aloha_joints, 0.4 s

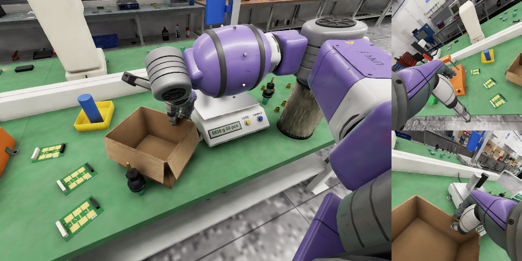R joints 130 63 -97 126 54 -101 128, 506 -283 831, 16 8 -98, 45 -89 0, 6, tips 16 33 124, 20 54 126, 4 54 125, -13 51 122. L joints 155 43 -71 113 90 -104 69, 470 121 1102, 0 0 -100, -100 0 0, 96, tips 15 12 123, 21 -106 124, 4 -106 125, -13 -107 122. Torso joints 267. Camera 186 -57 1153, 52 -50 -69, -69 -72 0
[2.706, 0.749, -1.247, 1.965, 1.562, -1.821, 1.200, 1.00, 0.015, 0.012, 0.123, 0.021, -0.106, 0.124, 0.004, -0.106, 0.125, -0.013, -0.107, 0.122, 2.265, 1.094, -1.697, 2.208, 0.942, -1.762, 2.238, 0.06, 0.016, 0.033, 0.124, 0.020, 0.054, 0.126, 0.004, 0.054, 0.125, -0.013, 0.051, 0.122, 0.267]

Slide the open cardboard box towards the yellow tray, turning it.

[2.706, 0.749, -1.247, 1.965, 1.562, -1.821, 1.200, 1.00, 0.015, 0.012, 0.123, 0.021, -0.106, 0.124, 0.004, -0.106, 0.125, -0.013, -0.107, 0.122, 2.262, 1.098, -1.689, 2.123, 0.913, -1.644, 2.064, 0.00, 0.016, 0.045, 0.120, 0.020, 0.047, 0.123, 0.004, 0.052, 0.124, -0.012, 0.049, 0.121, 0.267]
